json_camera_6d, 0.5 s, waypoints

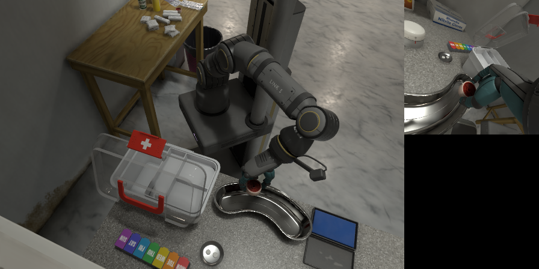R 123 125 651, 2 67 74, -99 9 -6, 21, tips 13 16 104, 13 62 106, 5 38 53. Camera 699, -1 -59 -80
{"arm": {"position": [0.123, 0.125, 0.651], "rotation": [0.106, 0.733, -0.672, -0.994, 0.091, -0.058], "gripper": 0.021, "thumb": [0.013, 0.016, 0.104], "index": [0.013, 0.062, 0.106], "middle": [0.005, 0.038, 0.053]}}

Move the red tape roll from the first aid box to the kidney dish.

{"arm": {"position": [0.134, 0.138, 0.664], "rotation": [0.127, 0.728, -0.673, -0.992, 0.109, -0.068], "gripper": 0.006, "thumb": [0.014, 0.028, 0.102], "index": [0.014, 0.050, 0.104], "middle": [0.005, 0.038, 0.053]}}
